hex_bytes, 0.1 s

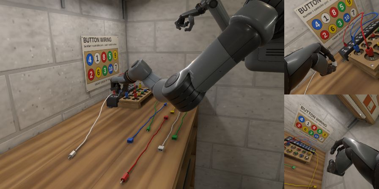R 241 -42 1250, -23 96 13, -83 -27 49, 8, tips 17 29 108, 25 64 109, 6 44 75, -13 40 67. L -125 266 980, -24 93 28, 75 36 -55, 3, tips 16 -33 123, 25 -60 125, 6 -45 63, -14 -43 56. Base. Camera 1226, -1 27 96, 100 2 0

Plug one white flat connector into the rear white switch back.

800800800800800800E8B80080080080080080080080080080080080088783E7CA80C756947FFF80980C8058067EE80D800800800800800800800800800
